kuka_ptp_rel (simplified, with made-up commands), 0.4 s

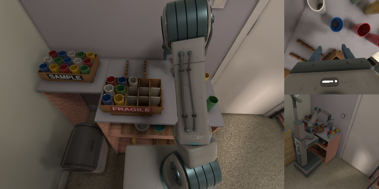R joints -16 36 -25 90 17 58 33, 614 -10 145, 0 0 -100, -74 -68 0, 67. Torso joints 484. Base. Head 0 54. Camera -4 150 685, 58 0 -81, 0 -100 0

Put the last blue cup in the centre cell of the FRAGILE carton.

PTP_REL {A1 6.89, A2 4.85, A3 0.71, A4 -6.60, A5 1.12, A6 1.81, A7 -5.19}
